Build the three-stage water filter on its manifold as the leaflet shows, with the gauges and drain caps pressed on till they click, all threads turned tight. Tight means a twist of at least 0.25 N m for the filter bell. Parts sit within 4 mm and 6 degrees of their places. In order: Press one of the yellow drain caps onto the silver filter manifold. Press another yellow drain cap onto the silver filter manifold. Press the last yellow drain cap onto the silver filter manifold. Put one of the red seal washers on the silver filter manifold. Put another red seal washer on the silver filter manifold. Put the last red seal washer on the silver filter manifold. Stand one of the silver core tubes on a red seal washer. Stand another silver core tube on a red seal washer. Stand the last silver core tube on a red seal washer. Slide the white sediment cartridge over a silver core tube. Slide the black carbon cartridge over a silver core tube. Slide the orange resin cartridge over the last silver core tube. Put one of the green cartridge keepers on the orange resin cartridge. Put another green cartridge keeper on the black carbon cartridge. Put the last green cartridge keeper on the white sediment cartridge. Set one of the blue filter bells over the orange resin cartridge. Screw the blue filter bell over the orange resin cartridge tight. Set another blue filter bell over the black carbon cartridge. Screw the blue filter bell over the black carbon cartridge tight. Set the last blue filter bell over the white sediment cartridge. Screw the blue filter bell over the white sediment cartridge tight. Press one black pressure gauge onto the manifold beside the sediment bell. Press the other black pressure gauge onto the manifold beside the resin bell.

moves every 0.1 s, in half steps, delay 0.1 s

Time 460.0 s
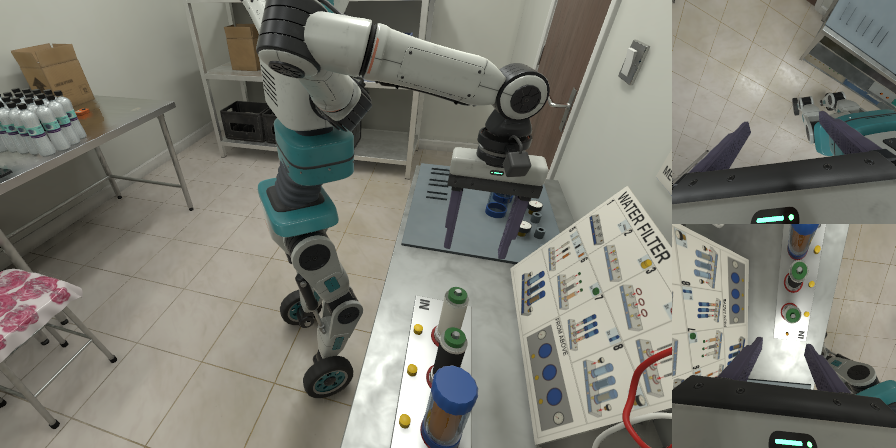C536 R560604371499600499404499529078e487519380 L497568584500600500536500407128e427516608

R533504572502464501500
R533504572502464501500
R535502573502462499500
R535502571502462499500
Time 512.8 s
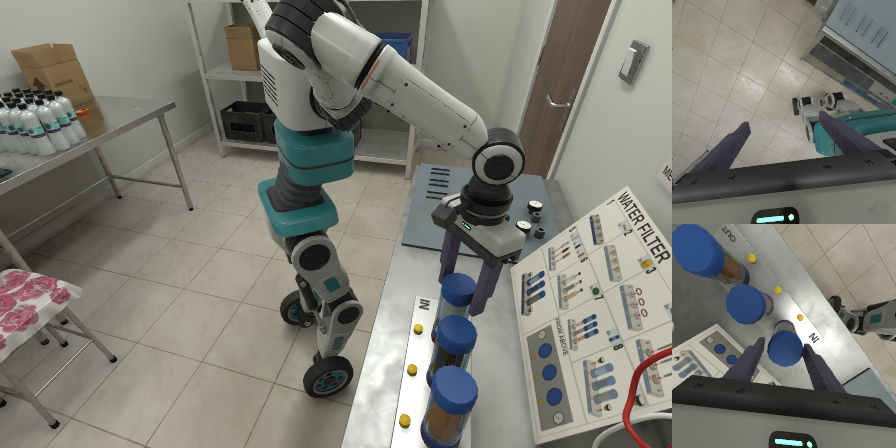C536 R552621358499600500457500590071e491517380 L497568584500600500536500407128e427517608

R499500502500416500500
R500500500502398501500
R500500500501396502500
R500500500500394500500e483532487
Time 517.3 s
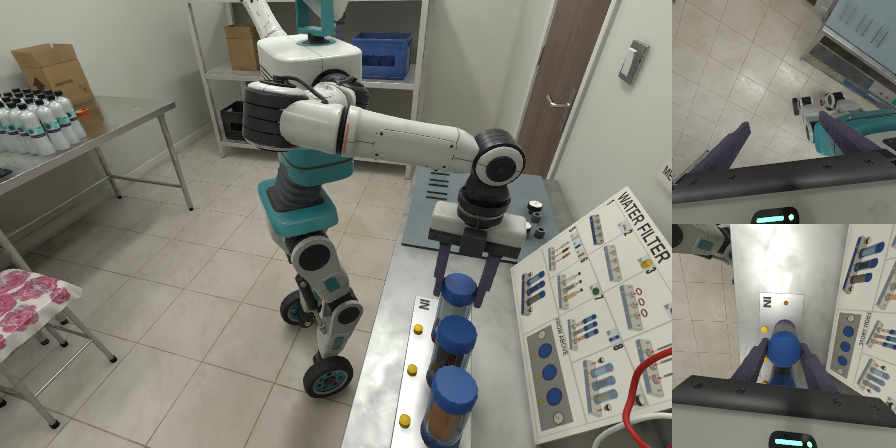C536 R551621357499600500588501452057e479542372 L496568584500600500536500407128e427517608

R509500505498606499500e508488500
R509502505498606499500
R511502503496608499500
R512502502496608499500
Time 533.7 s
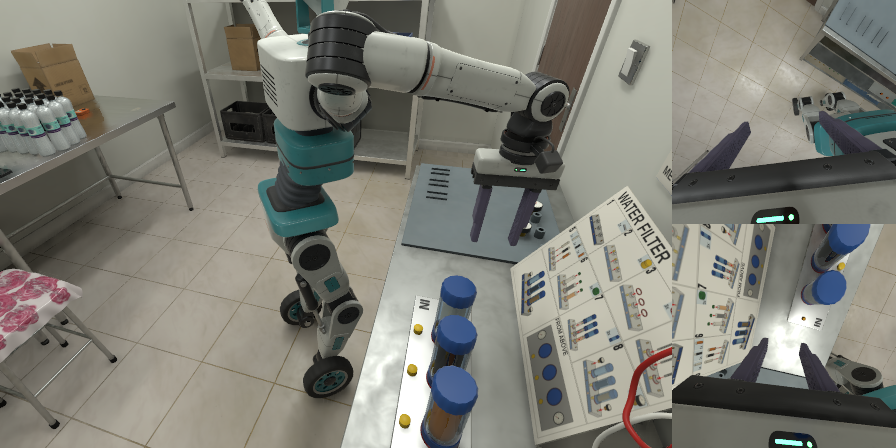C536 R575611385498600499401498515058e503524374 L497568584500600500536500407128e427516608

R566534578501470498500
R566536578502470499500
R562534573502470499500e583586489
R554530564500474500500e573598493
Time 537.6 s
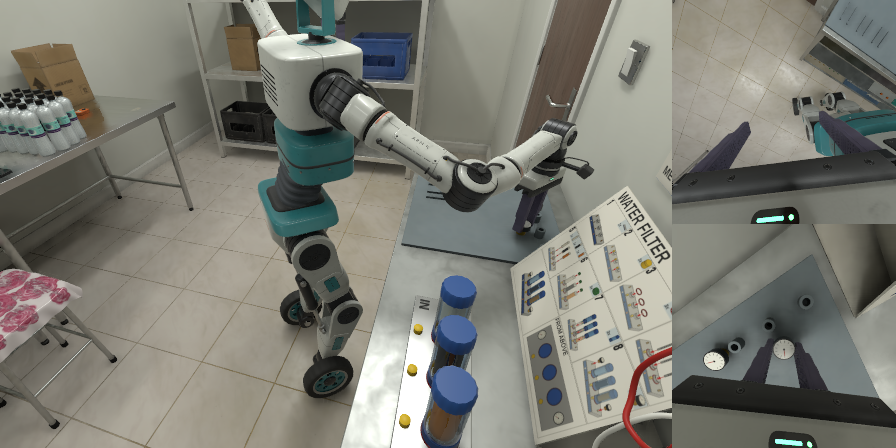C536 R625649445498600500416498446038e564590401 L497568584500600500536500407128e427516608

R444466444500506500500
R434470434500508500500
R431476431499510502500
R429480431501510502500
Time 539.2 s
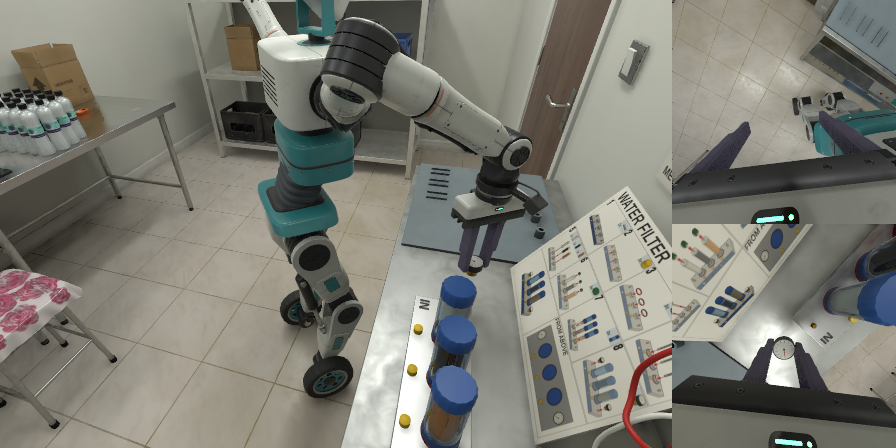C536 R568632387499600500404499472038e506525374 L497568584500600500536500407128e427517608

R452500450
R468506467498502499500
R482510484
R493506494
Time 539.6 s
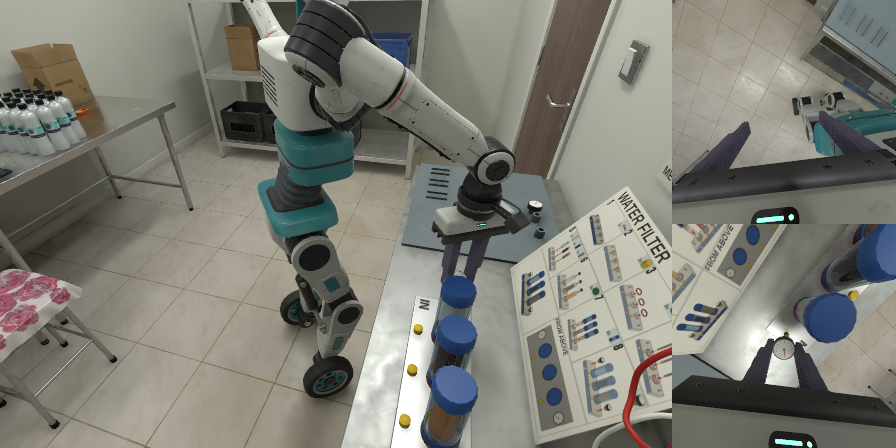C536 R558632376499600500403499476038e497522376 L497568584500600500536500407128e427517608

R501502498499500502500
Re499506496
hold
hold
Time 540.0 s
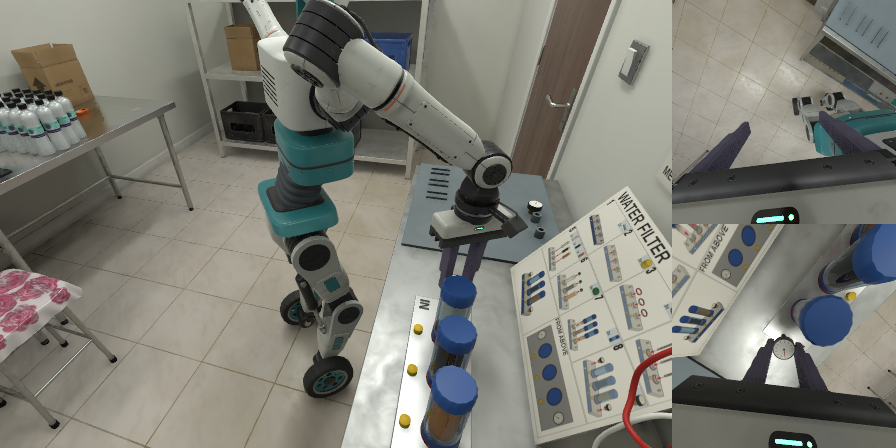C536 R557633375498600499403498476038e496523376 L497568584500600500536500407128e427517608

R499512502
R499524504500498500500
R499536502
R500542500
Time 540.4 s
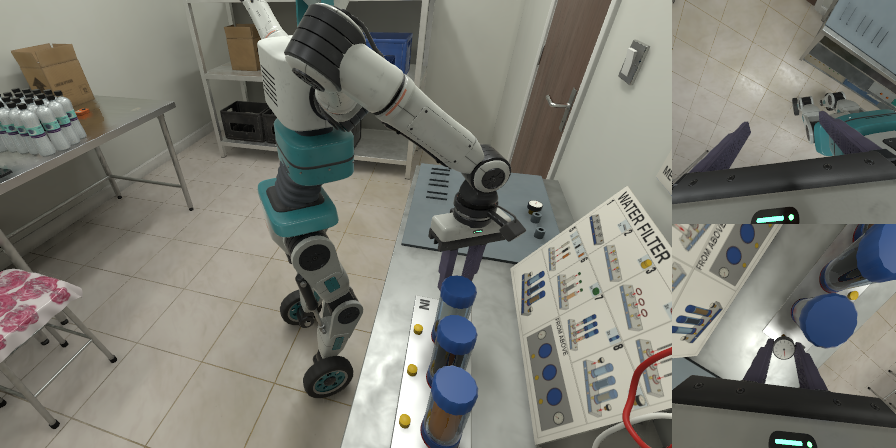C536 R557637376498600499403498475038e499524375 L497568584500600500536500407128e427517608

R500536500
R500528500
R498524499
R498524499
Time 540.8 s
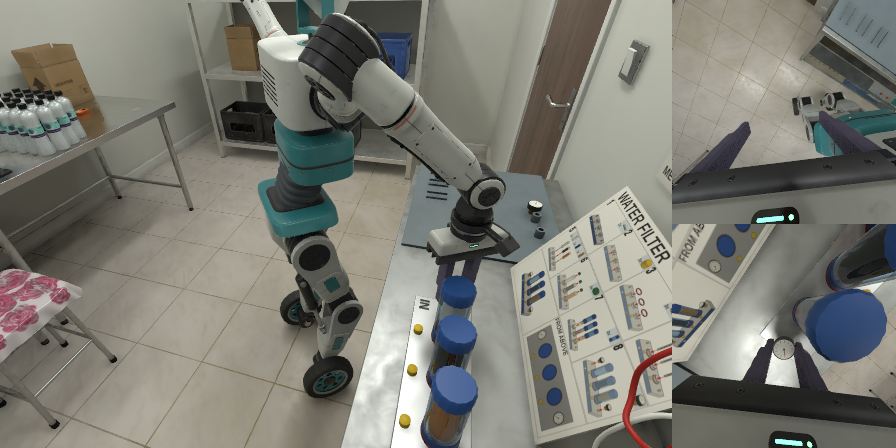C536 R557644376498600500403498475038e502526374 L497568584500600500536500407128e427517608

R500522500
R500520500
R498520499
hold
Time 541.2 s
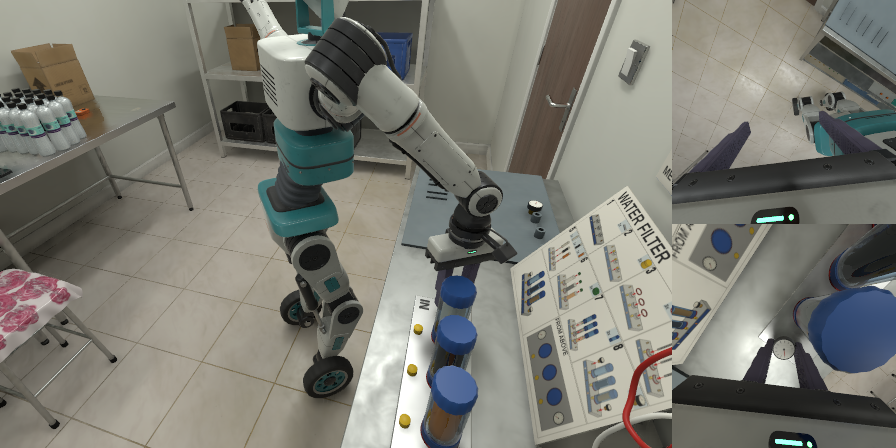C536 R557647376499600499403499475038e504527373 L496568584500600500536500407128e427517608

hold
hold
R498512499
R498504499
R498498499
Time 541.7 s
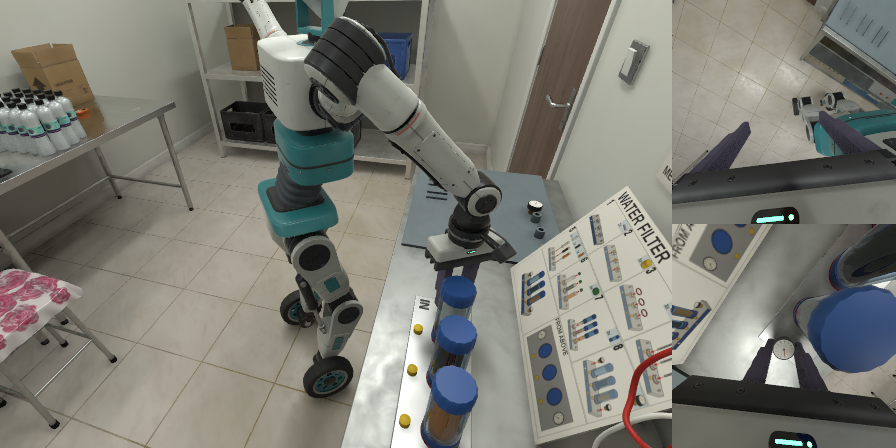C536 R557647376499600499403499475038e504527373 L497568584500600500536500407128e427517608

R498492499
hold
hold
hold
R498492499499500502515
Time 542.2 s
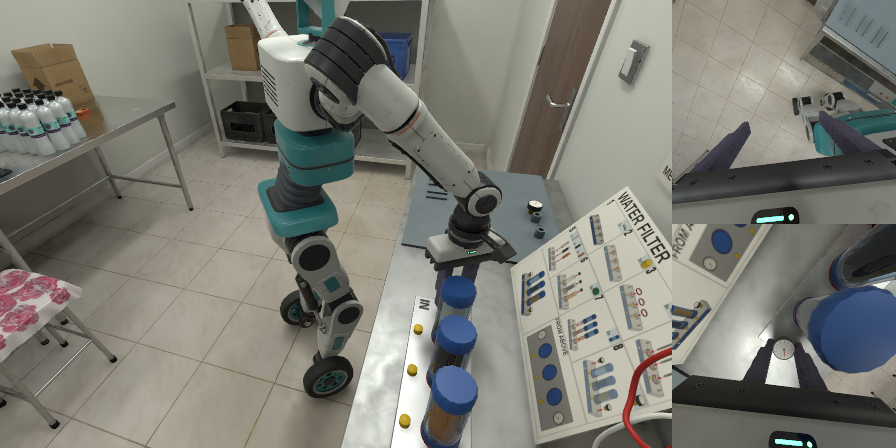C536 R557647376499600499403499475038e503527373 L497568584500600500536500407128e427517608

hold
hold
hold
R501490502
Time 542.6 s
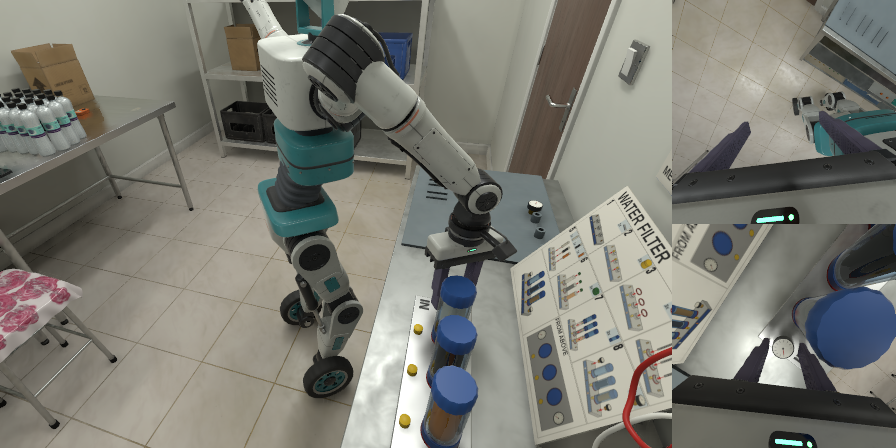C536 R557645375499600499403499475053e503526374 L497568584500600500536500407128e427517608

R501470502e480494504
R507454512502498501500
R521448535502492501500
R535460558500484500500
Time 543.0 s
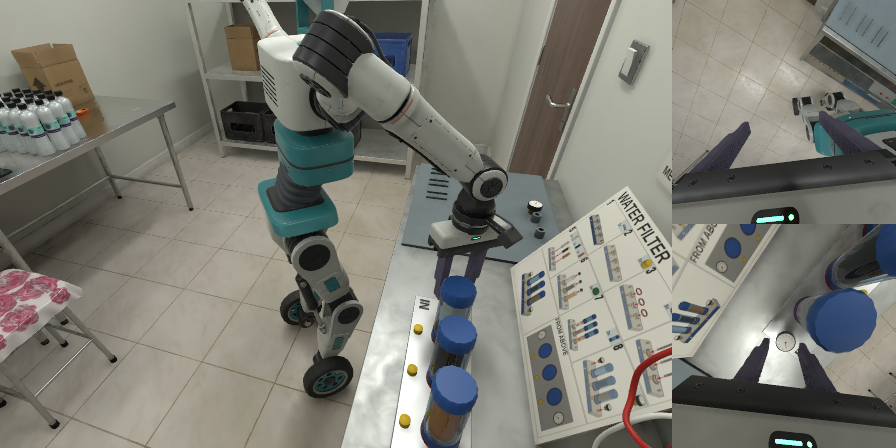C536 R558638378499600500404499474053e500525374 L497568584500600500536500407128e427517608

R547480574500474500500
R551494580502466501505
R552498578502464501500
R552500572500464500500
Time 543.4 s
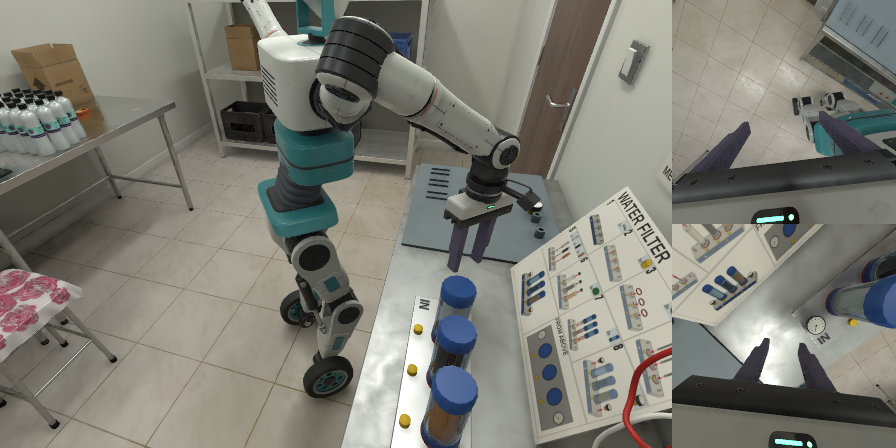C536 R568634394498600499411498454053e507526374 L497568584500600500536500407128e427517608

R549502567500464500500e557552484
R548502564502464501500
R548500562502464499500
R547502560502464499500
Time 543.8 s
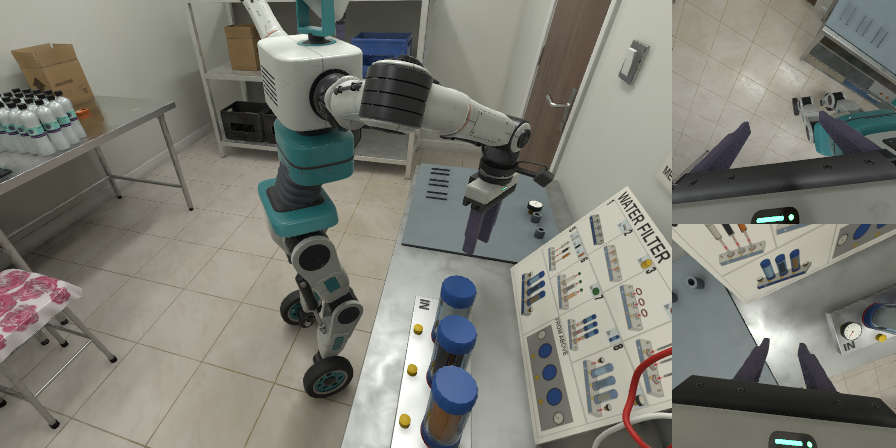C536 R579634408498600499427498431053e520537370 L497568584500600500536500407128e427517608

R547502558500466500500
R548502556500466500500
R547504554500464500500
R547504554501464498500
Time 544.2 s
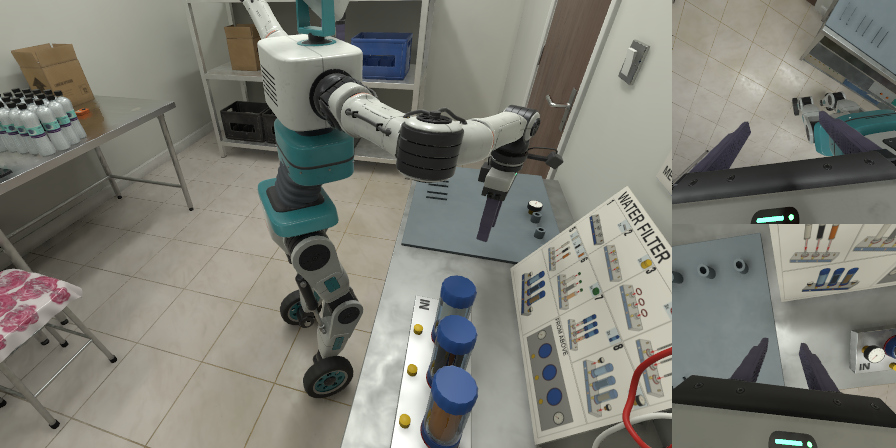C536 R589634421498600499448498414058e534556371 L497568584500600500536500407128e427517608

R549502552502464499500
R551502553500464500500e560582549
R551504553500464500500
R552504551500464500500
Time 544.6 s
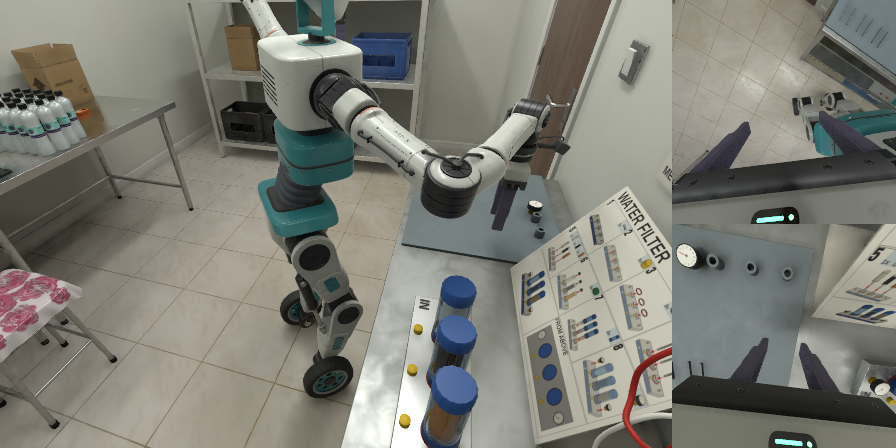C536 R600635433498600500474499403058e547577379 L497568584500600500536500407128e427517608

R552504551501466498500
R553504551501466498500e549514552
R554504550501464498500e548504554
R558502551501464498500e545506557
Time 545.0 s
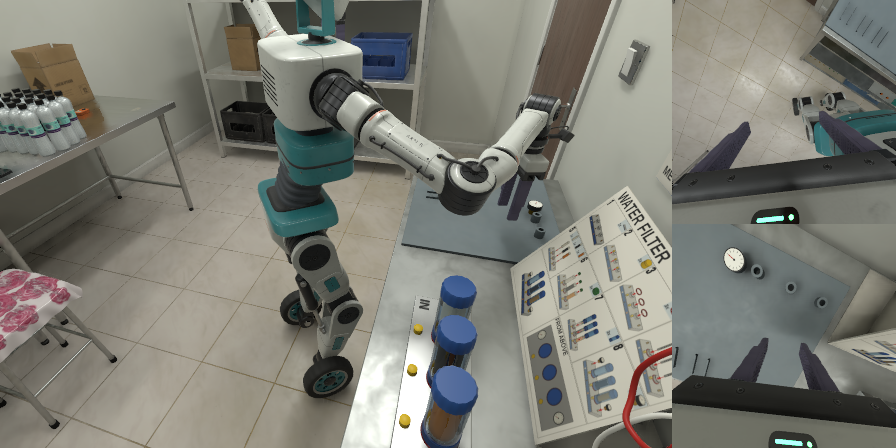C536 R613635445498600499505499400058e561585395 L497568584500600500536500407128e427516608

R560504551501464498500
R562506552501464498500
R566508553501464498500
R571508555501466498500
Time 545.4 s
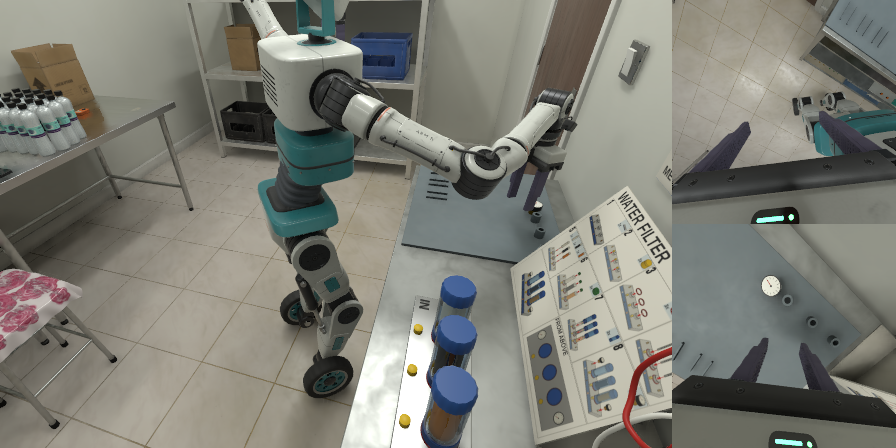C536 R625636455498600499529500404058e569586406 L497568584500600500536500407128e427517608

R577510556502466499500
R576518554502470499500
R567526547501478498500
R548530533499486496500
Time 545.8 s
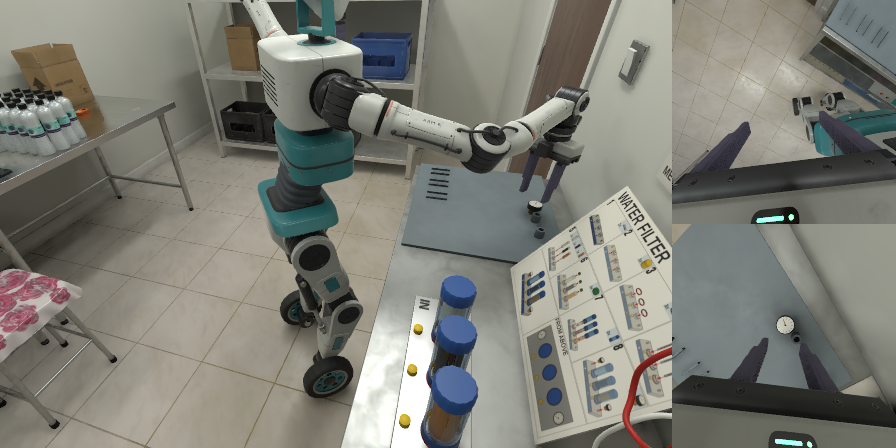C536 R640639467497600500551501414058e578582426 L497568584500600500536500407128e427517608

R523532515
R506528500501500498500
hold
R500504500
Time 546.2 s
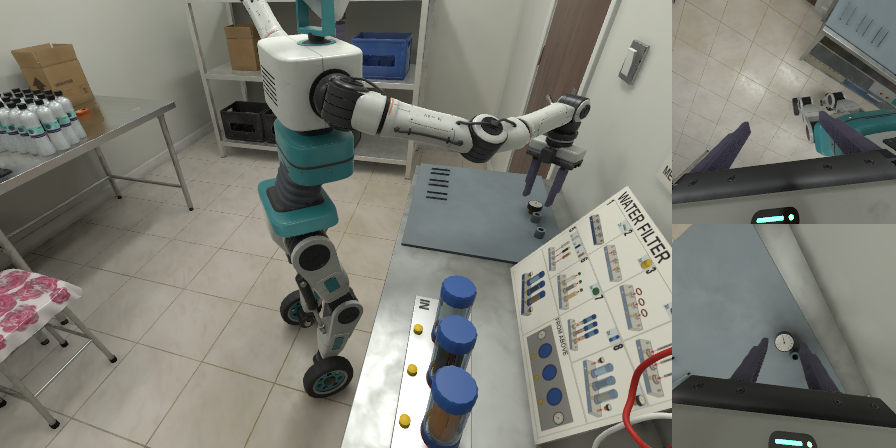C536 R645645470498600499554500416058e580581436 L497568584500600500536500407128e427517608

hold
hold
R502516501
R502530501
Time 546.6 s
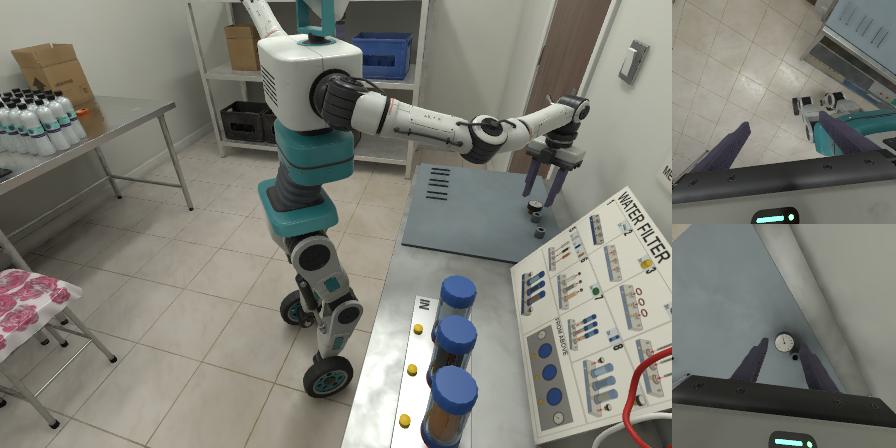C536 R645646470498600499554500416058e579582436 L497568584500600500536500407128e427517608

R500532500
R500524500
R500514500
R500504500
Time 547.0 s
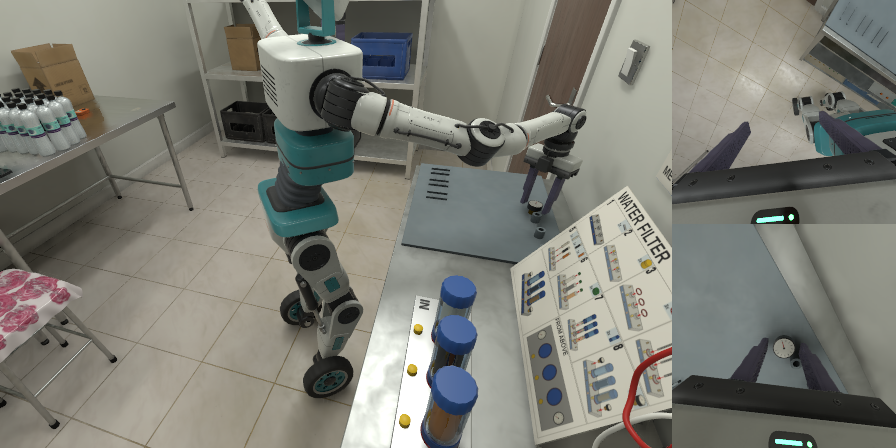C536 R645652470498600499554500416058e579584437 L497568584500600500536500407128e427517608

hold
R500500500500500500460
R500500500500500500460
R500498500500500500460
hold
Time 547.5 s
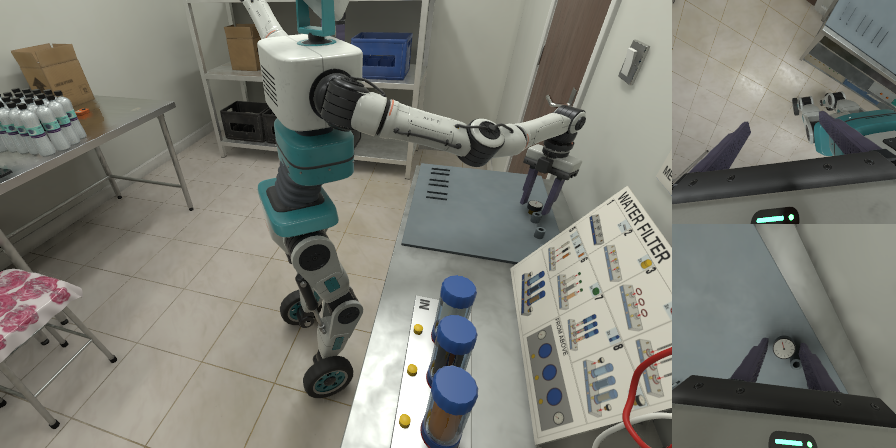C536 R645652470498600499554500416058e579584437 L497568584500600500536500407128e427517608

R500500500500500500460
R500500500500500500461
R500498500
R500482500
R498462499
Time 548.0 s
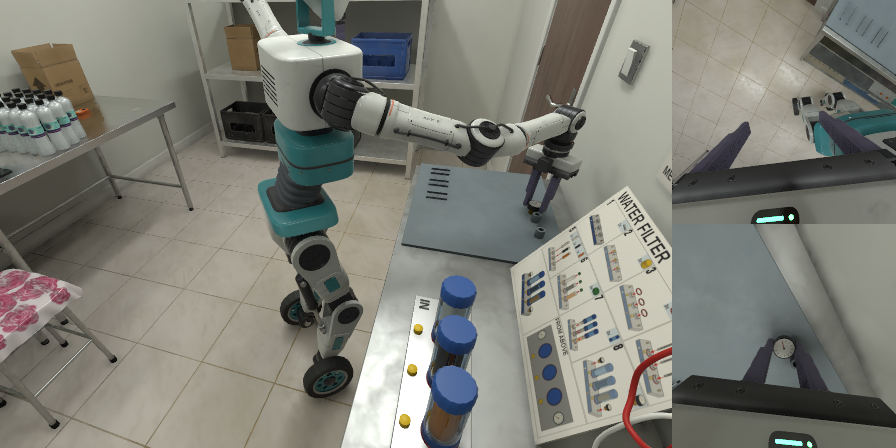C536 R645652470498600499554500416039e579584437 L497568584500600500536500407128e427517608

R488442490500498500500
R473428477500496500500
R456432460502490501500
R441446445501484502500
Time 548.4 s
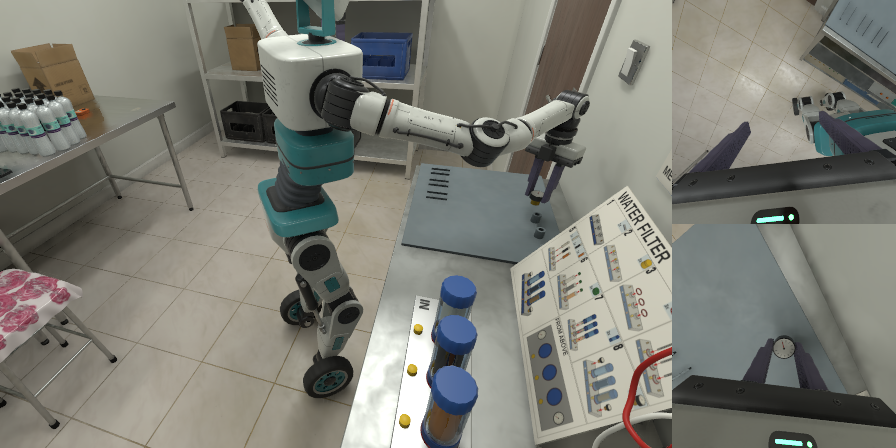C536 R642640468499600499555500417039e579581430 L497568584500600500536500407128e427517608

R434460434499478502500
R432470427499474502500
R434478422501472504500e455484405
R437482418501472504500
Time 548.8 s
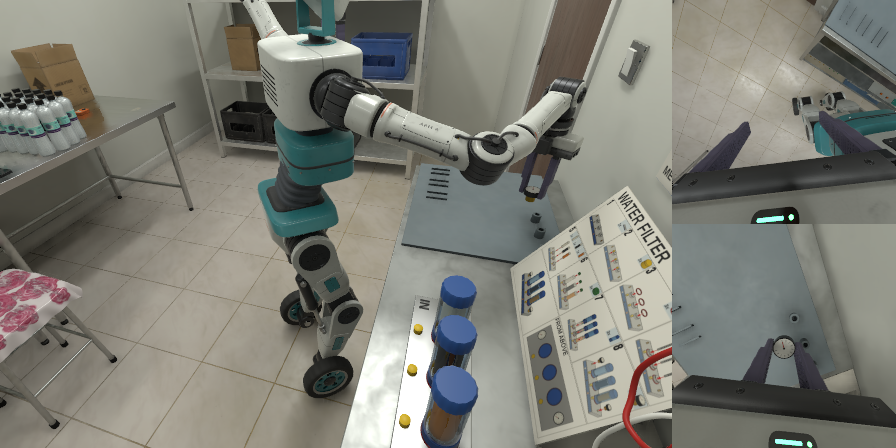C536 R629630454500600499568499426039e572581409 L497568584500600500536500407128e427517608

R442482416501470502500
R446480415501470502500
R451480412499470502500
R457480408499470502500
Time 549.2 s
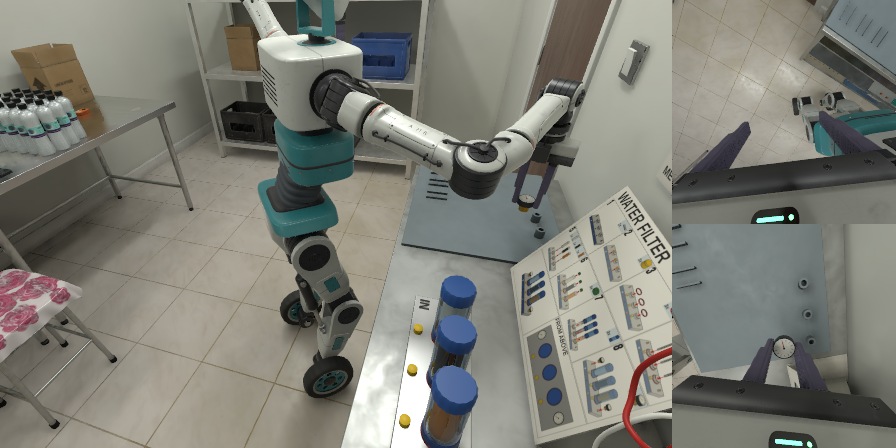C536 R616626436500600500582500443039e560576390 L497568584500600500536500407128e427517608

R462480405499472502500
R467480407501476502500
R471484414499480502500
R479486425499484502500
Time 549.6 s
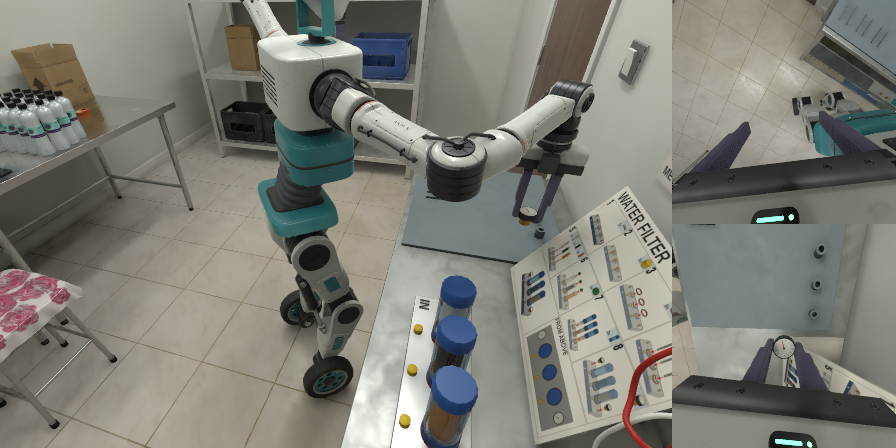C536 R608622416499600500592501462039e546567377 L497568584500600500536500407128e427517608

R488488444500490500500
R493492462500494500500
R495496482
R500500494
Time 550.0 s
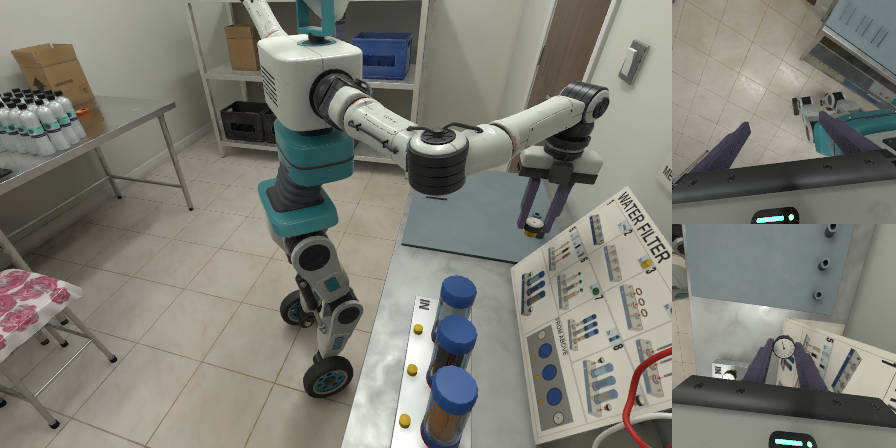C536 R604619403499600500595501470039e537562372 L497568584500600500536500407128e427517608

hold
R500500500
B500500499
B500500490
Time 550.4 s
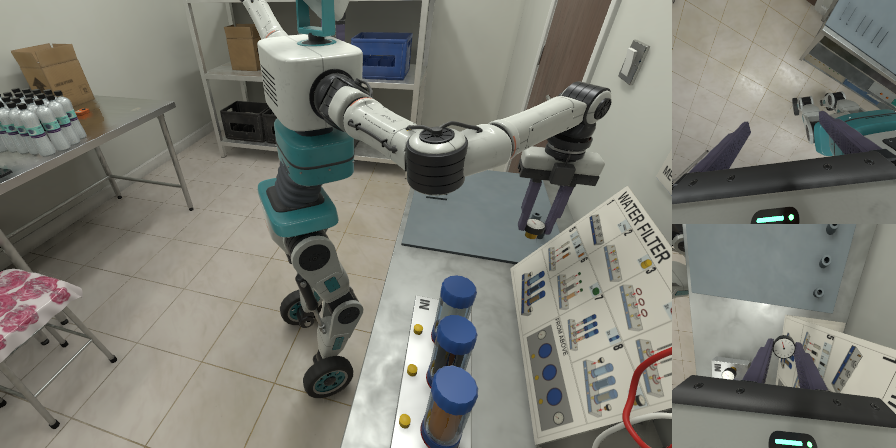C536 R604619402499600500595501470039e537562372 L497568584500600500536500407128e427517608

B500500474
B500500457
R499500498 L502500499 B500500445
B500500438
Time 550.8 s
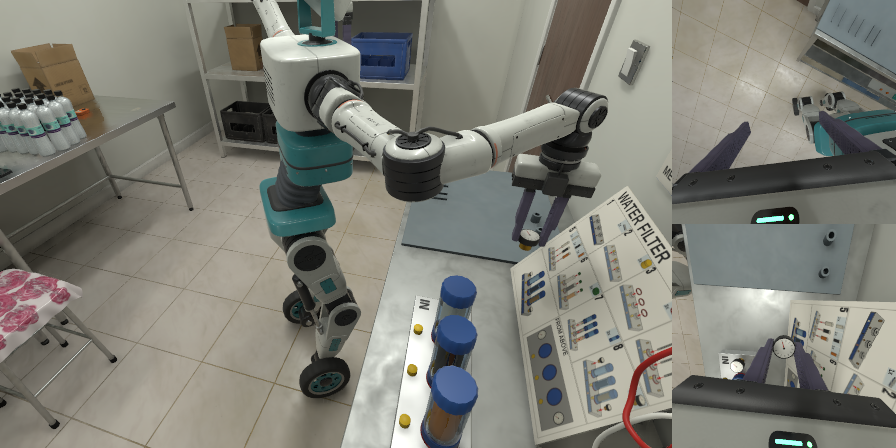C536 R595619390499600500592501461039e528562367 L505568581500600500527500404128e436517611

R498500499 B500500438
B500500446
B500500459
B500500475
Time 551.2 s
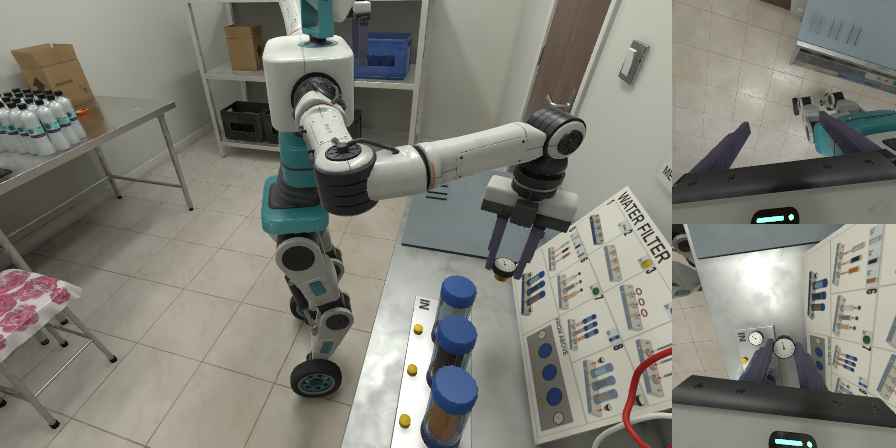C536 R574619370499600500584501446039e504561359 L520568573500600500510500400128e458516615

R502500501 L498500501
R503500503
hold
hold
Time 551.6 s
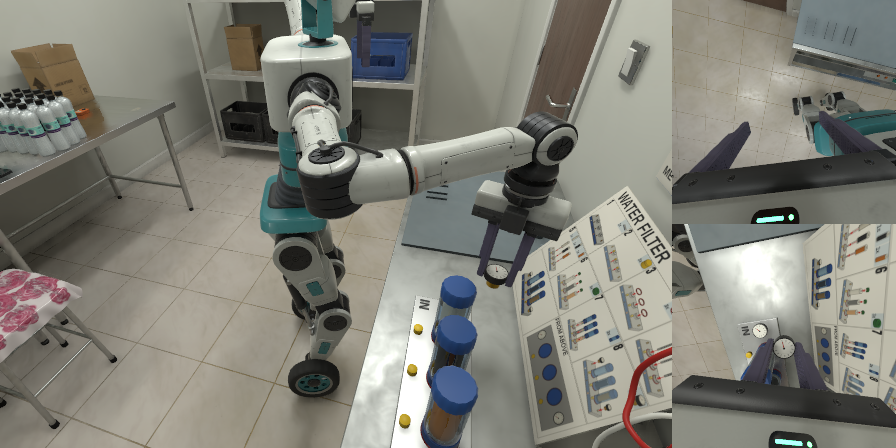C536 R571619368498600500582501443039e498562358 L522568572500600500507500400128e463517616

hold
R500480500
R498456499
R493432489500498500500
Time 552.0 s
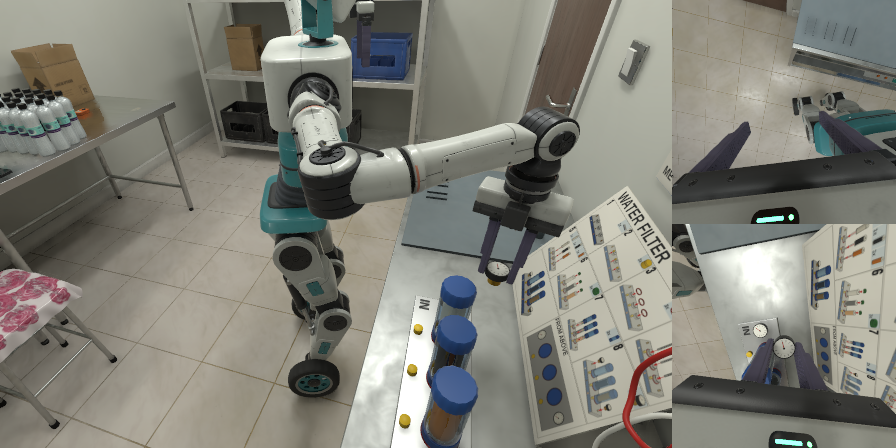C536 R571615367499600500582501443039e499562358 L522568572500600500507500400128e463517616

R485422473500494500500
R471444443500488500500
R458476418499480502500
R450492408499476502500
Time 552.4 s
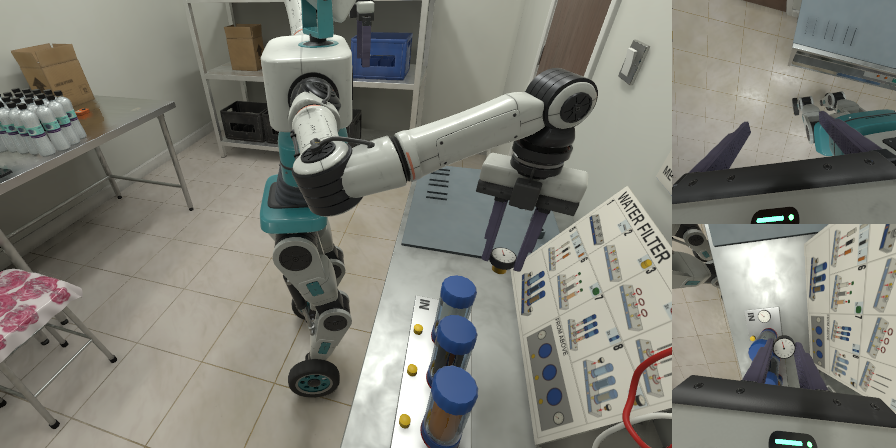C536 R567603358499600500586501449039e497560358 L522568572500600500507500400128e463517616

R448494407500474500500
R448492407500470500500
R450492408498468499500
R450492408498470499500
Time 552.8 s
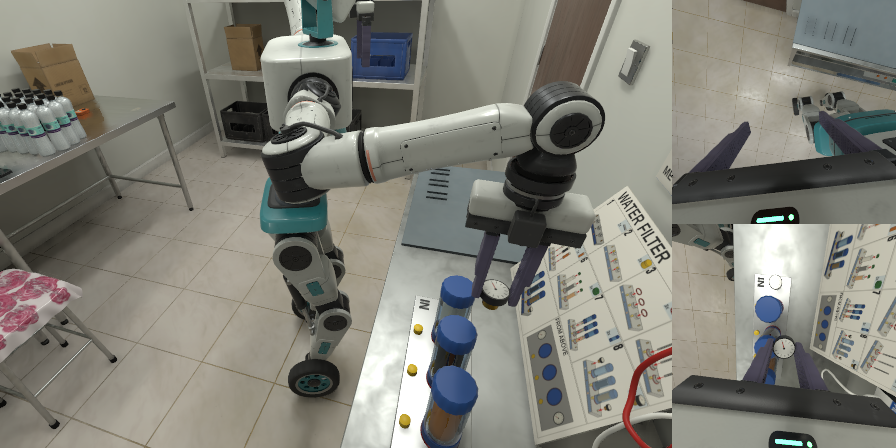C536 R556602338499600501595502469039e488555358 L522568572500600500507500400128e463517616

R448492407498470501500
R450492408498470501500e500504500
R450492408500470500500
R453494407500472500500
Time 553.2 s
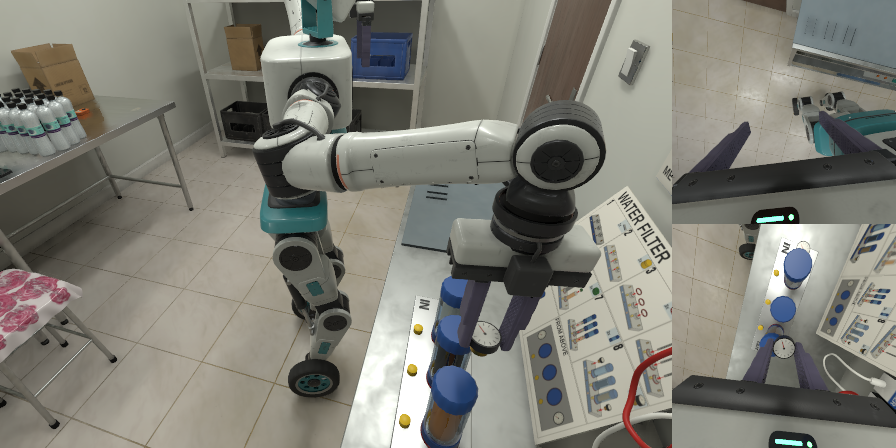C536 R545600318499600501600501491039e485553358 L522568572500600500507500400128e463517616

R454502411498474501500
R460536430498480501500
R471572450497488503500
R483592466498494501500
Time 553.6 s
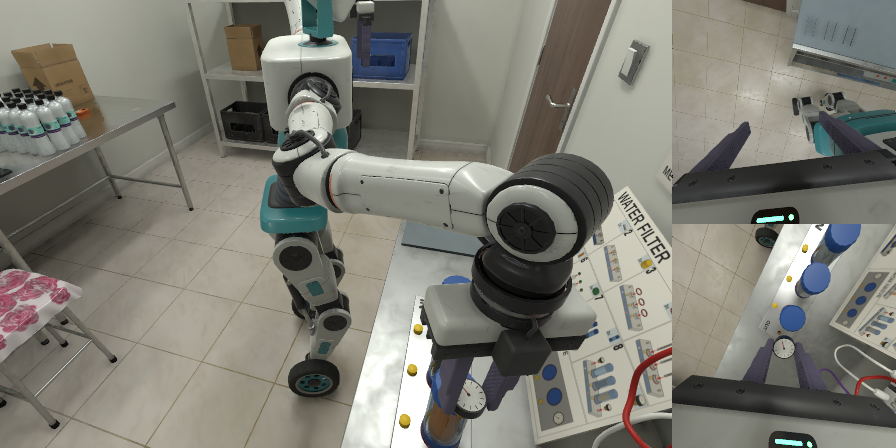C536 R535605301499600501600501508039e491556358 L522568572500600500507500400128e463517616

R491598481498498499500
R495592490
R497580497
R500560500
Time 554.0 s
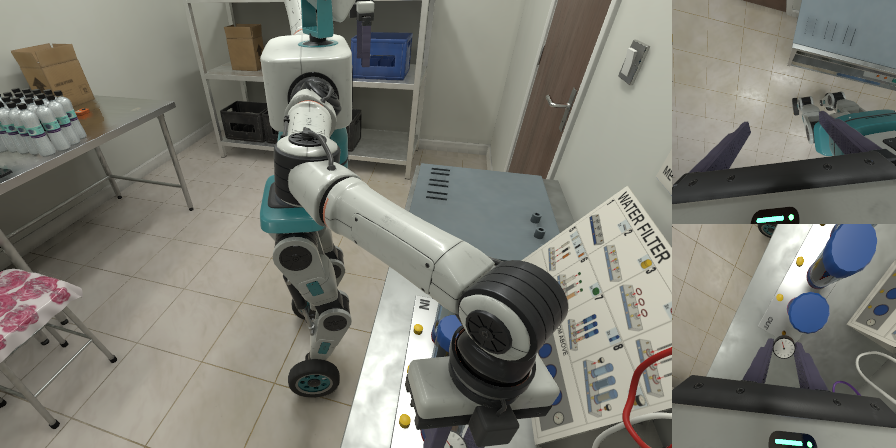C536 R533626297498600500600502510039e490556357 L522568572500600500507500400128e463517616

R500540500
R500520500
hold
hold
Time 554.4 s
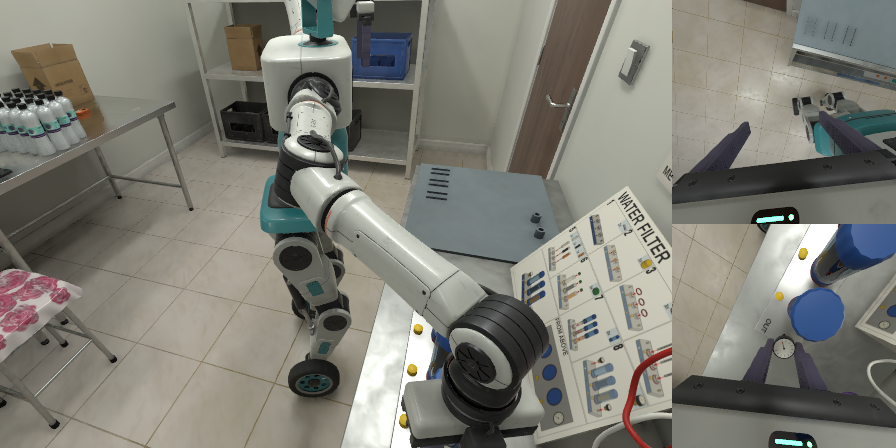C536 R533633297499600500600501510039e490557357 L522568572500600500507500400128e463517616

hold
hold
hold
R502498501
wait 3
R499510498498500499500
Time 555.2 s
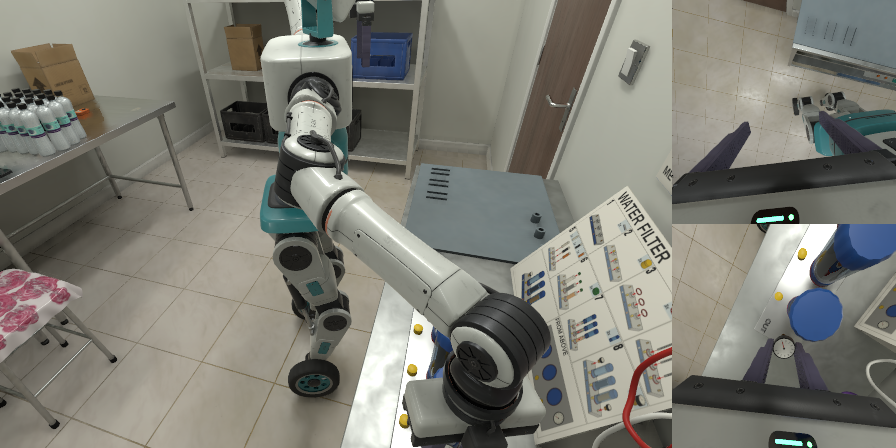C536 R533633297499600500600501510039e491557357 L522568572500600500507500400128e463517616

R497522497496502501500
R495534496496502501500
R496542499
R498538499
